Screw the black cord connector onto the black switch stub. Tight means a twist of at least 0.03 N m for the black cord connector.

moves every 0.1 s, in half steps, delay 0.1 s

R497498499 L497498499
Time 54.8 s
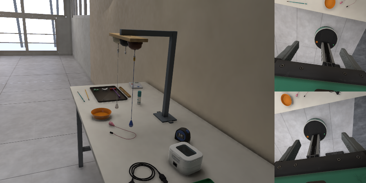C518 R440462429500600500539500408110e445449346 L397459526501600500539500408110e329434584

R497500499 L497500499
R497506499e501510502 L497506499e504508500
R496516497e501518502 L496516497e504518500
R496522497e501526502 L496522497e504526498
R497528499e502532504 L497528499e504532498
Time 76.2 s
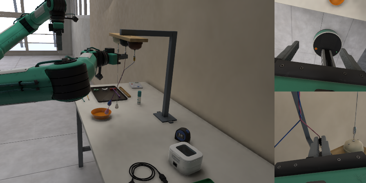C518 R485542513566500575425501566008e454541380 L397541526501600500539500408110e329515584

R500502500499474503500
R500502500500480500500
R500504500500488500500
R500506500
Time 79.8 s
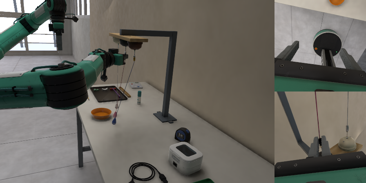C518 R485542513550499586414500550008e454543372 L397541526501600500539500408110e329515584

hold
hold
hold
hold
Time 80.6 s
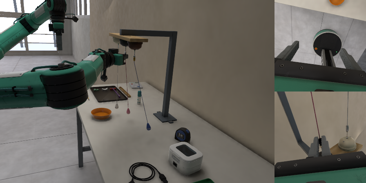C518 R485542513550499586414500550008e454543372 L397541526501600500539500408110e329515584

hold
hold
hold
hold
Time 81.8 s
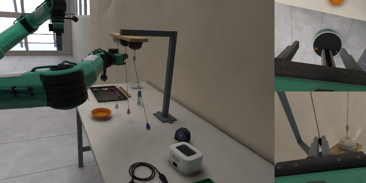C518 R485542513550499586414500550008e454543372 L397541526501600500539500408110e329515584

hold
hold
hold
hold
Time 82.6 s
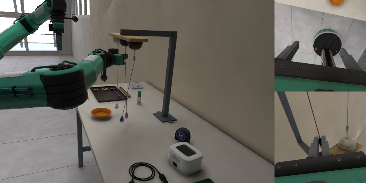C518 R485542513550499586414500550008e454543372 L397541526501600500539500408110e329515584

hold
hold
hold
hold
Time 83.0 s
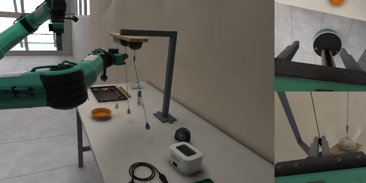C518 R485542513550499586414500550008e454543372 L397541526501600500539500408110e329515584

hold
hold
hold
hold
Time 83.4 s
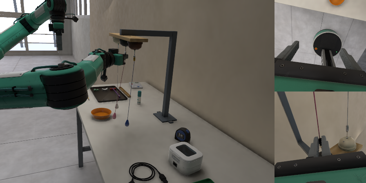C518 R485542513550499586414500550008e454543372 L397541526501600500539500408110e329515584

hold
hold
hold
hold
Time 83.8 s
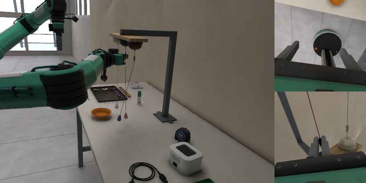C518 R485542513550499586414500550008e454543372 L397541526501600500539500408110e329515584

hold
hold
hold
hold
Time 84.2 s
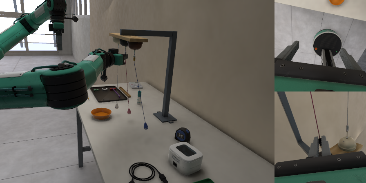C518 R485542513550499586414500550008e454543372 L397541526501600500539500408110e329515584

hold
hold
hold
hold
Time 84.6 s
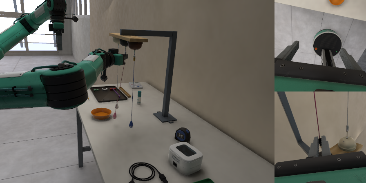C518 R485542513550499586414500550008e454543372 L397541526501600500539500408110e329515584

hold
hold
hold
hold
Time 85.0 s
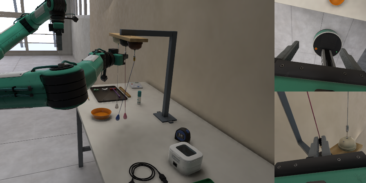C518 R485542513550499586414500550008e454543372 L397541526501600500539500408110e329515584

R499498498500500500500
hold
hold
hold
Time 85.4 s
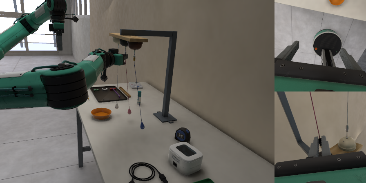C518 R485542513550499587413500550008e454543372 L397541526501600500539500408110e329515584

R499498498500500500514
hold
hold
hold
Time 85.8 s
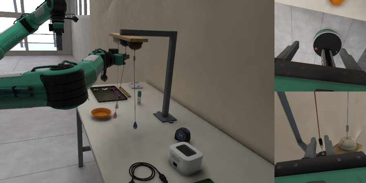C518 R485542513550500587413500550022e454542372 L397541526501600500539500408110e329515584

R497498499502500499500
R497498499509502496500
R497498499516500492500
R498496501524500486500
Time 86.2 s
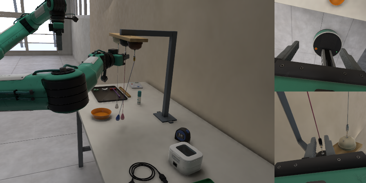C518 R485542513551495586414500551022e455545372 L397541526501600500539499408110e329515584

R498494501531500482500
R496496502535500480500
R497494499535498480500
R495494498534498478500
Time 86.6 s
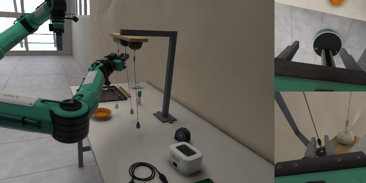C518 R485541514547467582414500550022e454575377 L397541526501600500539499408110e329515584

R496492497537500479500
R496494497537500479500
R498496496535500480500e454606559
R498496496535502480500
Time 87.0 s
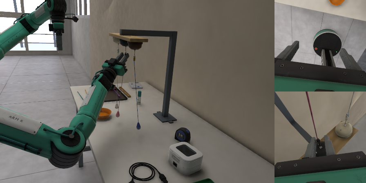C518 R486541513542445572414500550022e448596385 L397541526501600500539499408110e329515584

R496496497535500480500
R495496498534498478500
R494494496534500478500
R494494496535500480500
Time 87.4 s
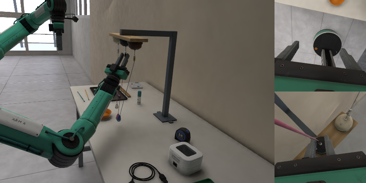C518 R486540513533423555414500551022e444603394 L397541526501600500539500408110e329515584

R496496496533500481500
R497494495533500481500
R497494495533500481500
R497496495535500480500
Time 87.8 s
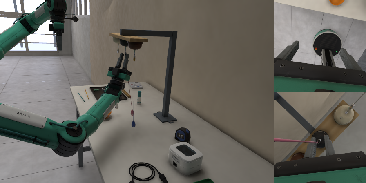C518 R485540513521408534414500551022e443600404 L397541527501600500539500408110e329515584

R497496495535500480500
R497494495533500481500
R497494495531500482500
R497496495526500485500
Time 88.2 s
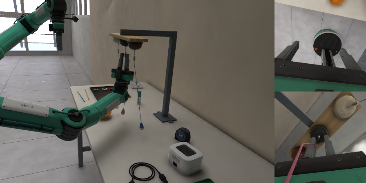C518 R485540513507401511414500551022e439595421 L397541527501600500539500408110e329515584

R497496495518500491500
R499496494509500496500
R499496494
hold
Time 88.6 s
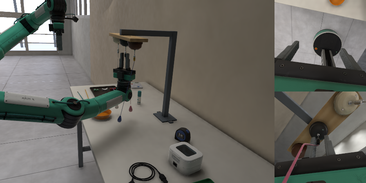C518 R485540512500400500414500551022e435589433 L397541527501600500539499408110e329515584

hold
hold
hold
R496498496
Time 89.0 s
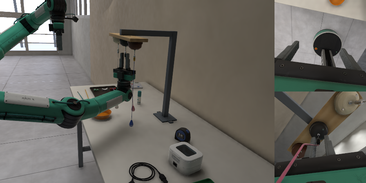C518 R485540512500400500414500551022e435589433 L397541527501600500539499408110e329515584

hold
hold
hold
hold
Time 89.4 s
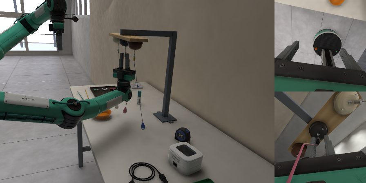C518 R485540512500400500414500550022e435589433 L397541527501600500539499408110e329515584

hold
hold
hold
R504494496
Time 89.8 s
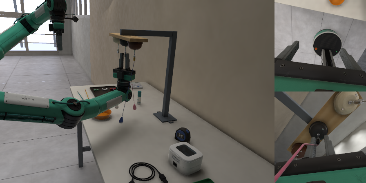C518 R485540512500400500414500551022e435589433 L397541527501600500539499408110e329515584

R511492495502500499478
hold
hold
hold
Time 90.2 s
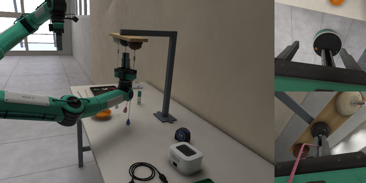C518 R486539512500400499414500551009e435588435 L397541527501600500539499408110e329515584

R500498496500496500500
R500498496500474500500
R500498496498448501500
R500498496498422501500
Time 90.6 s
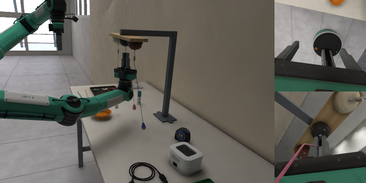C518 R486539512500400499408500539009e435587435 L396541526501600500539499408110e329515584

R501498497498406501500
R503498496498398501500
R504498498496394502500
R504498500496396502500
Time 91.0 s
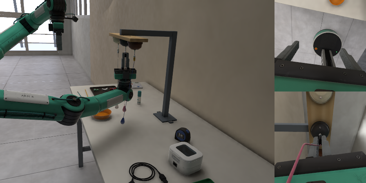C518 R486539512500400499404501472009e435587434 L396541526501600500539499408110e329515584

R503498501496394502500
R504498503496396502500
R502498504496398502500
R502498504496412500500
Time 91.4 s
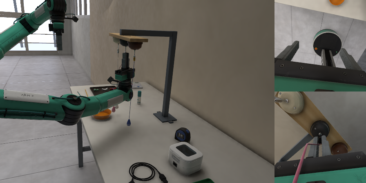C518 R486539511500400499450501413009e436586433 L397541526501600500539500408110e329515584

R500498504497436499515
R499498503498488501508
R497498499499538503500
R497496495500578500500
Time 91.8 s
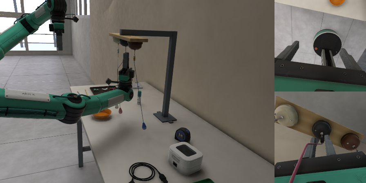C518 R487539513500400500476500403018e436585434 L397541527501600500539499408110e329515584

R496496497500598500500
R496498497502604499500
R496498497502604499500
R497498499500606500500
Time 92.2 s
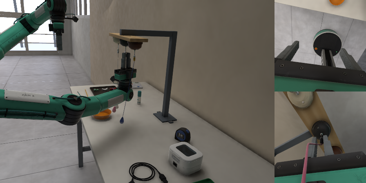C518 R487539512500400500419500442017e436586433 L397541526501600500539499408110e329515584

R496498497500608500500
R497498495502606499500
R497498495502606499500
R497496495502608499500
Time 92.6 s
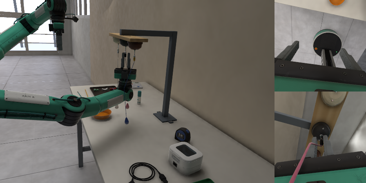C518 R487539512500400500402500517017e436587434 L397541526501600500539499408110e329515584

R497496495502608499500
R498498496502606499500
R498498496502606499500
R496498496502606499500
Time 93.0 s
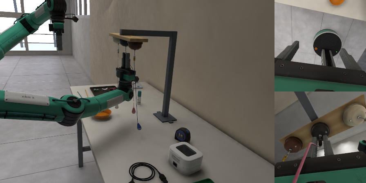C518 R487539512500400500444500583017e435587434 L397541526501600500539499408110e329515584

R497498495502606499500
R497498495502606499500
R498496496502606499500
R496496497500608500500
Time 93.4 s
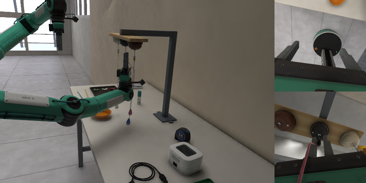C518 R487539512500400499519499598017e434588435 L397541527501600500539499408110e329515584

R496498497500606500500
R496498497502590499500
R496498497502562499483
R496496497500512500500
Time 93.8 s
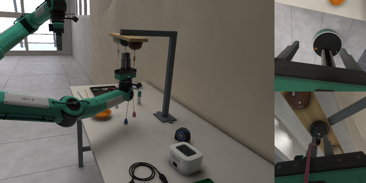C518 R486539512499400500578499562017e433589435 L397541526501600500539499408110e329515584

R501496497498460501500e494500505
R504496500498422501500
R504496500496400502500
R503498501496392502500
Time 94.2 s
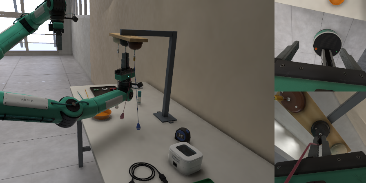C518 R486539511499400499554499584009e433590436 L396541526501600500539500408110e329515584

R501498502498392501500
R501498502498390501500
R499498503497390499500
R498498501497390499500
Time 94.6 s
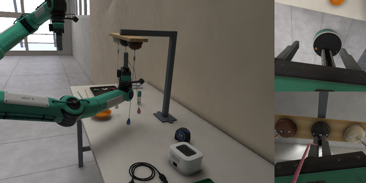C518 R487539512500400499479499598009e434588435 L397541526501600500539500408110e329515584

R496498500497388499500
R497498499497392499500
R496498497498392501500
R498498496498392501500
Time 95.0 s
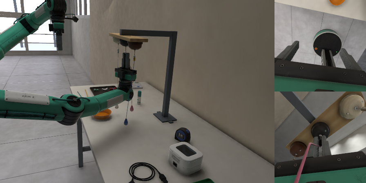C518 R486539513500400499415500552009e435587435 L397541527501600500539499408110e329515584

R499498494498390501500
R502498495498392501500
R502498495498394501500
R504498494498392501500
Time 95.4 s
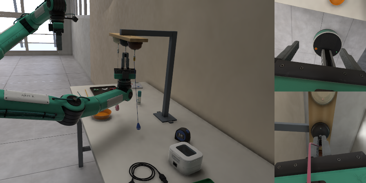C518 R485539513500400500403500475009e436586434 L396541526501600500539499408110e329515584

R506498495499392503500
R509498496499394503500
R508498498497396504500
R508498498496410502500
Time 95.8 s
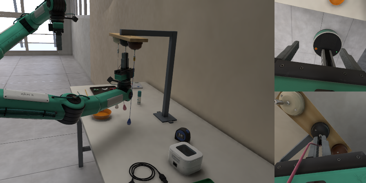C518 R485539512499400500450501414009e436585433 L396541526501600500539500408110e329515584

R507498501496432502500
R507498501497460504500
hold
R505498502
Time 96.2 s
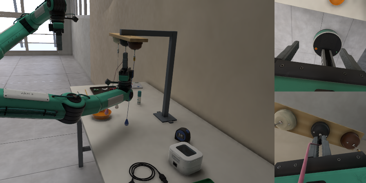C518 R486539512499400500490500401009e437584433 L397541526501600500539500408110e329515584

hold
hold
R502498499499502503514
R501498497499506503508
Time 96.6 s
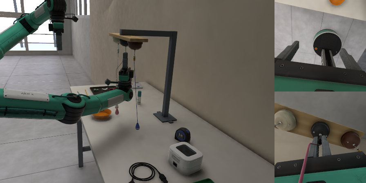C518 R486539512499400500490500400009e437584433 L396541526501600500539500408110e329515584

R498498496499526503500
R495496494500554500500
R496496493500580500500
R497496495500598500500
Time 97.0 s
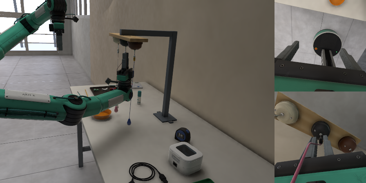C518 R486539512500400500463500407017e438585432 L397541527501600500539499408110e329515584

R498498496502604499500
R496498497502608499500
R496498497502606499500
R497498495502606499500
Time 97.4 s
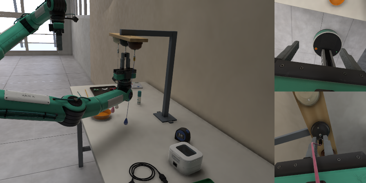C518 R486539512500400500408500460017e437586432 L397541527501600500539499408110e329515584

R497498495502606499500e488510513
R497498495503606501500
R498498496502606499500
R498496496502606499500
